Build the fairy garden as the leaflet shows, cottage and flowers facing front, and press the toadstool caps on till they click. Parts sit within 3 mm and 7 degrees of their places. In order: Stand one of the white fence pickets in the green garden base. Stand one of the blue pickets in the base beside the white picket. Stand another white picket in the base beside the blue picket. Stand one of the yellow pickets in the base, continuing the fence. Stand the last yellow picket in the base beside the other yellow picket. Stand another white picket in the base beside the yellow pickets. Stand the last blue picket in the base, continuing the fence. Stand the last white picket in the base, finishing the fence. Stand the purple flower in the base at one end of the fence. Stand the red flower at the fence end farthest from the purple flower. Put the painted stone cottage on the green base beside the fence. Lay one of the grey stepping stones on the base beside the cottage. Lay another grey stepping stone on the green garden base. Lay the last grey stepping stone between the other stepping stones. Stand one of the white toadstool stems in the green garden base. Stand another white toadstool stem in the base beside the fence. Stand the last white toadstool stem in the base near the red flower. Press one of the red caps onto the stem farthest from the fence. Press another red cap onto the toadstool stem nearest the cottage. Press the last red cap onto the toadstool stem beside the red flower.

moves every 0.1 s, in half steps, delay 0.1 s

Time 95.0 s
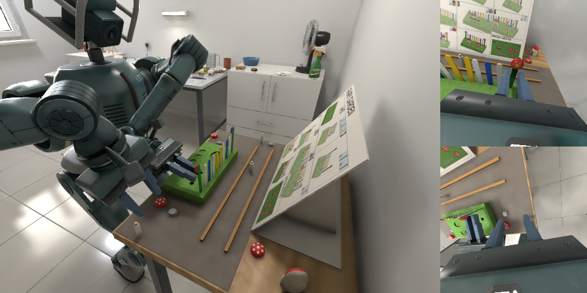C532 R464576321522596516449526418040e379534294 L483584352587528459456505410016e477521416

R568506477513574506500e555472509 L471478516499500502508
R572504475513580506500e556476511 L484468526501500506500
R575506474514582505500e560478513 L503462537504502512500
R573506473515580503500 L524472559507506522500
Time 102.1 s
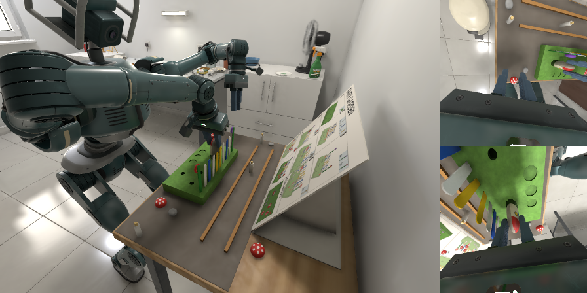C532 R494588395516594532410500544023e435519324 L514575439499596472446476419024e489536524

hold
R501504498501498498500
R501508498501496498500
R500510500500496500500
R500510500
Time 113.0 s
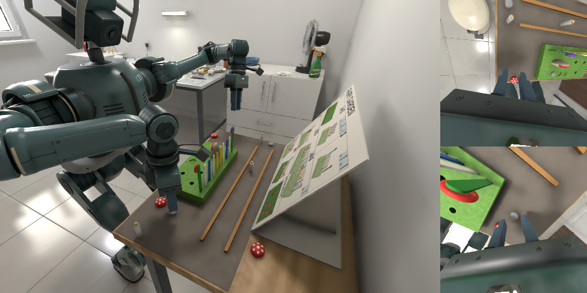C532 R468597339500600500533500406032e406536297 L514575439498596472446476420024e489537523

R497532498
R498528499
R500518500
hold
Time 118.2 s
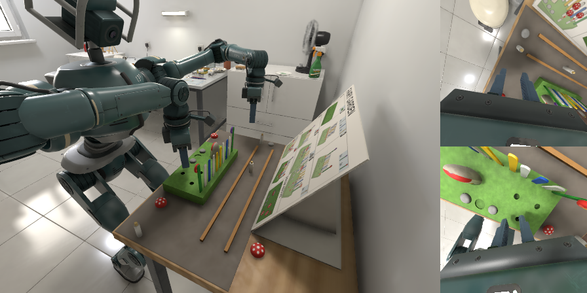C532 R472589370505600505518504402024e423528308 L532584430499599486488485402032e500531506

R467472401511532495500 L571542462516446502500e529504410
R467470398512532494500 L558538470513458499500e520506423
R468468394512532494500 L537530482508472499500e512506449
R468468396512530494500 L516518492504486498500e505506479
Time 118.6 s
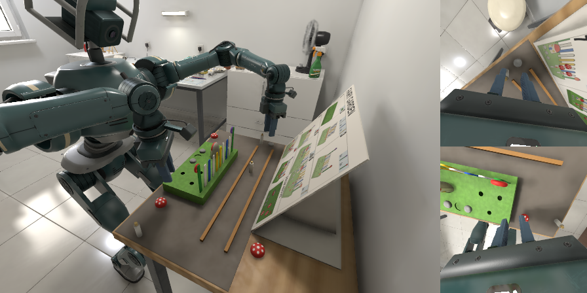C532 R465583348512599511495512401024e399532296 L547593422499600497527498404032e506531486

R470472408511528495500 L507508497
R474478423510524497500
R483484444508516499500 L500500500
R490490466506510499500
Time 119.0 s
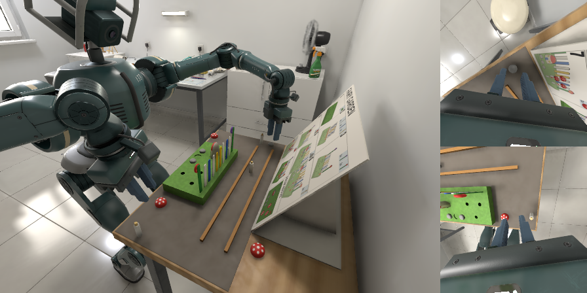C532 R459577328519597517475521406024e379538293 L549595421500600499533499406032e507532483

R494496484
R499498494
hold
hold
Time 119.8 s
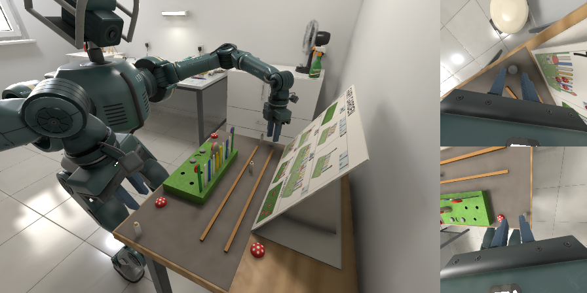C532 R457576323520596518471524407024e376539293 L549598421500600499533499406032e507533483

L499526502
L500518500
hold
hold
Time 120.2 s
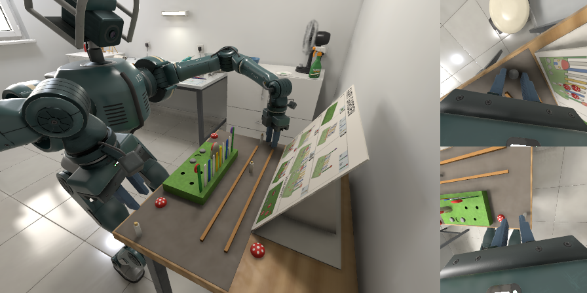C532 R457576323520596518471524407024e376539293 L549603421500600499533499406032e508536484

L498500499500500500468
hold
L500500500
hold
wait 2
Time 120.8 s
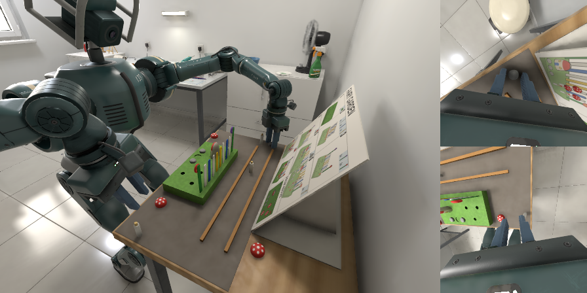C532 R457576323520596518471524407024e376539293 L549604421500600499533499406031e508536483

hold
hold
hold
hold
L500488500
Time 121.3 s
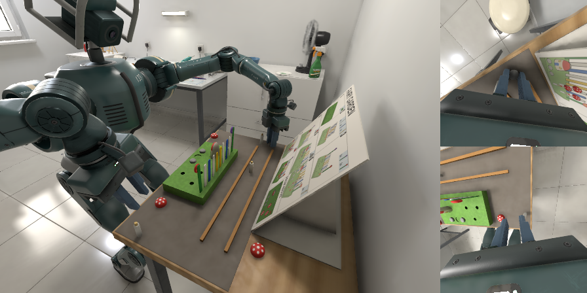C532 R457576323520596518471524407024e376539293 L549604421500600499533499406020e508536483

L497474500
L493454500
L484440498
L459438495
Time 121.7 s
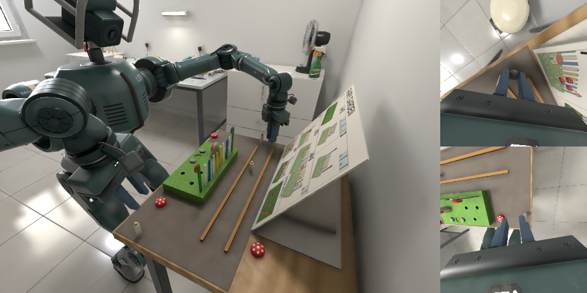C532 R458576323520596518471524407024e376539293 L548597421500600499533499406020e507534484

L431450493e485466521
L408466488e483466524
L392476487
L384482487
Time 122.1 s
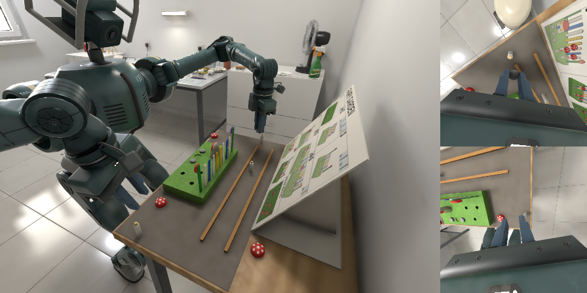C532 R457576323520596518471524407024e376539293 L532587419501600499533499406020e504527489

L383484485
L382486480
L383490471e492470477
L395500455e495468452
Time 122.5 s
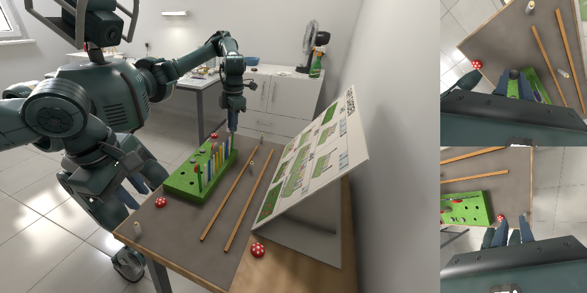C532 R457576323520596518471524407024e376539293 L506583415501600499533499406020e502522491

L408514440e501476430
L419524428e503486414
L427530423e501492405
L445532436e498500420
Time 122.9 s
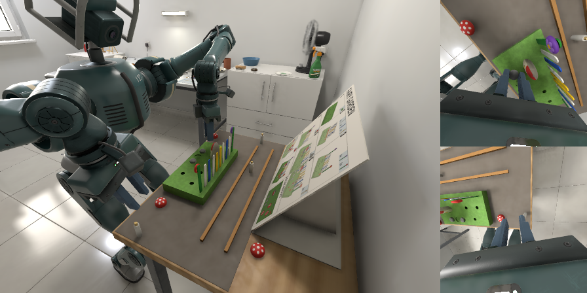C532 R457576323520596518471524407024e376539293 L487587401500600500533500406020e501516476

L459532454e497504439
L477524474
L493516490
hold
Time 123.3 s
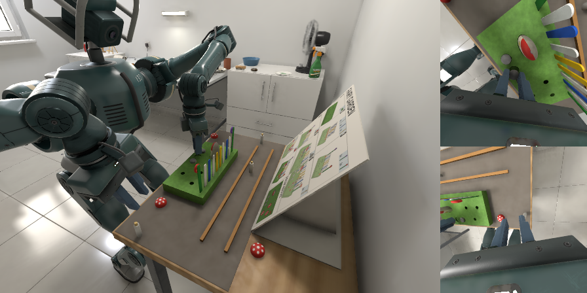C532 R457576323520596518471524407024e376539293 L479593393500600500533500406020e501516462

hold
L500500500
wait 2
L500504500
L500510500
L500512500
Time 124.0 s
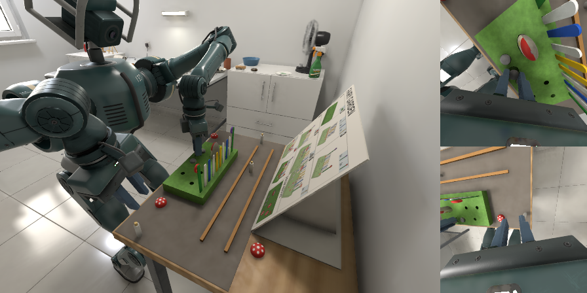C532 R457576323520596518471524407024e376539293 L479594393500600500533500406020e501517462

L501512498
L501510498
L500508500
L500506500
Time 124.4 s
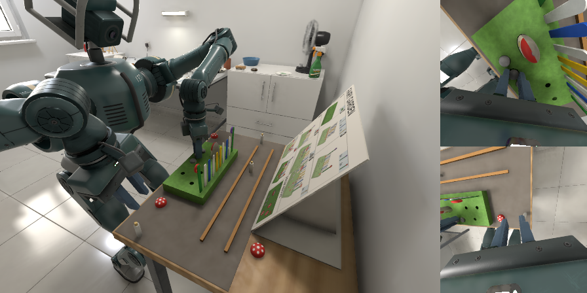C532 R457576323520596518471524407024e376539293 L479596393500600500533500406020e502518461

L500504500
L500502500500500500510
L500502500500500500507
hold
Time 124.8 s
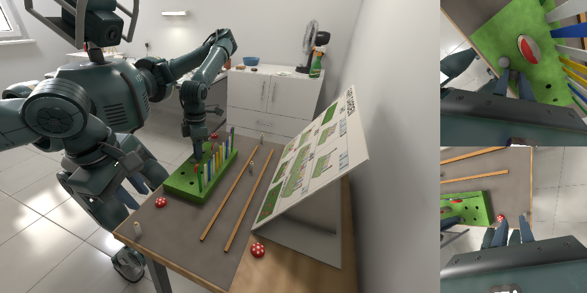C532 R457576323520596518471524407024e376539293 L479597393500600500533500406025e502519461

hold
hold
hold
R496510499497508505500 L503492502
R490520500495518511500 L507482507498504499497
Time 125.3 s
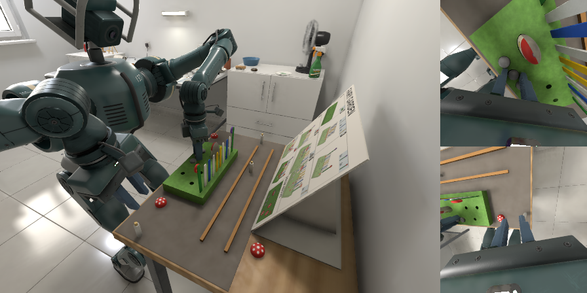C532 R457576323520596518471524407024e376539293 L479597393500600500533500406027e502519461

R483534503492530519500 L520472527496516499500
R478544504487538525500e523486502 L535464547493528500500
R478548504484538526500 L553462567488536499500
R480544503486534520500 L561464580487544498500
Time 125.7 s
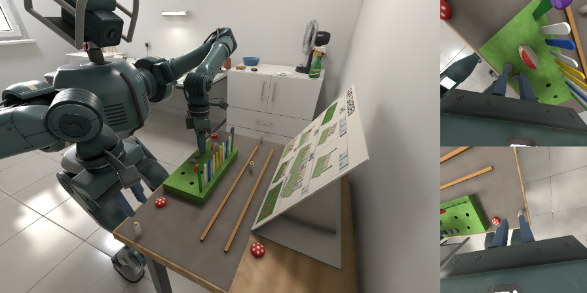C532 R454583323510599509450512414024e379538293 L484592398500600496522496403024e503518471

R486536502491524513500 L567464589485550497500e487532643
R493524500495512507500 L570464591483552496500e473538638
R497510500498504503500 L567466589485550494500
L565466585486550492500
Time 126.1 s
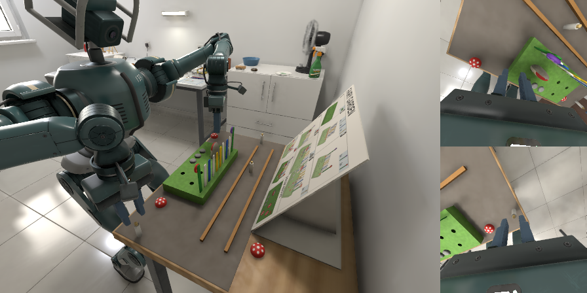C532 R451590324500600500435500424024e383538293 L498584417499599484487484402024e500525500

R500500500 L563466584487548491500
L558470578489542492500
L541478556492530494500
L524488532495518497500
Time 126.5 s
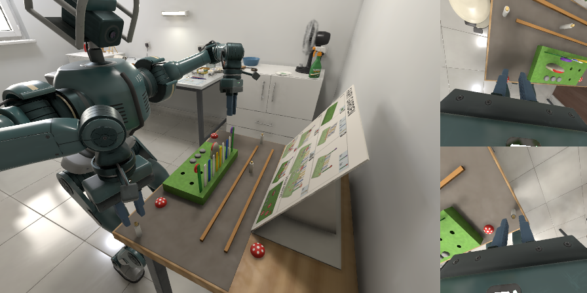C532 R451591324500600499434499425024e383538293 L511576435498596474454476415024e491536521

L511494513498510496500
hold
L500500500
hold
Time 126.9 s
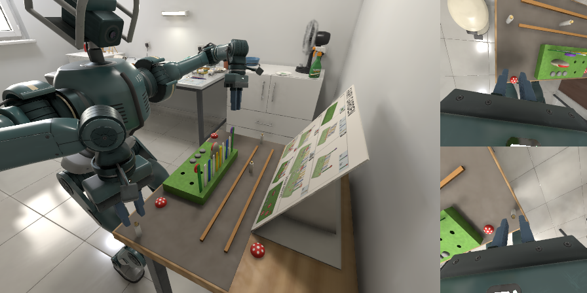C532 R451591324500600499434499425024e383538293 L514575439498596471445475420024e489538524

R500502500
R500510500
R500522500
R500534500
R500542500501498498500
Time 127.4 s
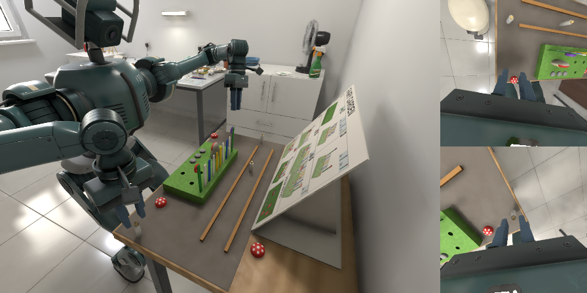C532 R451593324500600499434499425024e383538293 L514575439498596472446475420024e489538524

R500532500
R500520500500500500500
hold
hold
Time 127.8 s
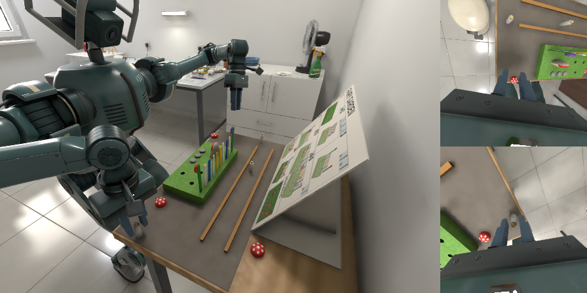C532 R451600324500600500435500424024e383541293 L514575439498596472446475420024e489538524

R500500500500500500476
hold
hold
hold
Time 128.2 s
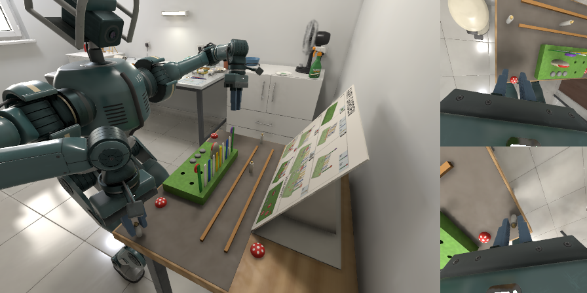C532 R451600324500600500435500424013e383541292 L514575439498596472446475420024e489538524

hold
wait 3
R502490501
R504480508
R514472529
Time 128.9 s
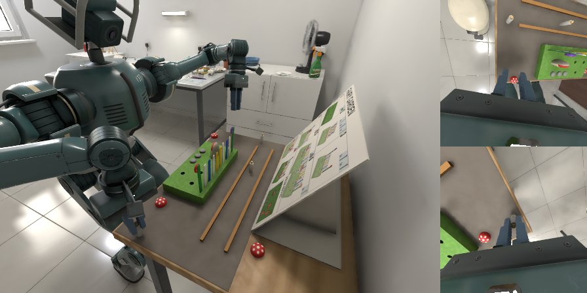C532 R451599324500600500435500424011e383541293 L514575439498596472446475420024e489538524

R523470553e546468508
R533472578e568460514
R539478594e585462521
R541482601e592464529
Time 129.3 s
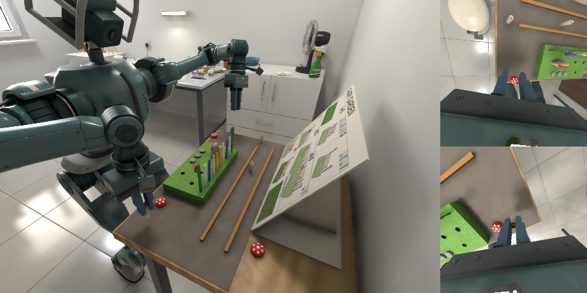C532 R456593335500600499435500424011e393535294 L514575439498596472446475420024e489538524

R540484599
R543484599
R543486599502500501500
R534494583
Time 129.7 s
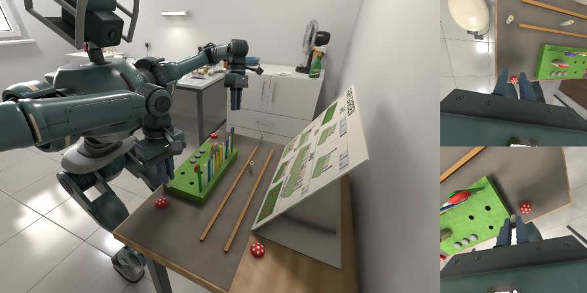C532 R464589356500600499435500424011e413528303 L514575439498596472446475420024e489538524

R524504559e549488535
R512510531
R506510512
hold
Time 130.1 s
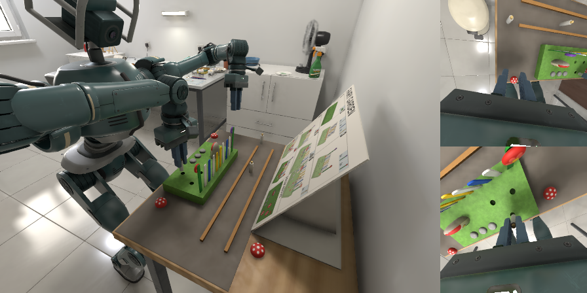C532 R470589370499600500435499424011e425525311 L514575439498596472446475420024e489538524

R500502500
hold
hold
R500502500
R500506500503500500500
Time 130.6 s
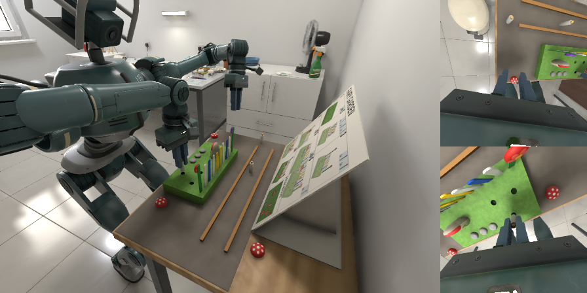C532 R470590370500600500435500424011e426525311 L514575439498596472446475420024e489538524

R500508497
R500510497
R500510500
R500508500
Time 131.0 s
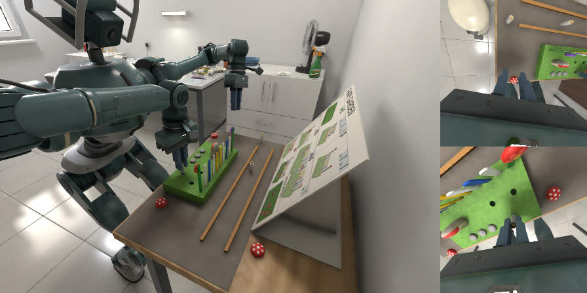C532 R470592370500600501435501424011e425527310 L514575439498596472446475420024e489538524

R500508500
R500510500
R500510500
R500510500
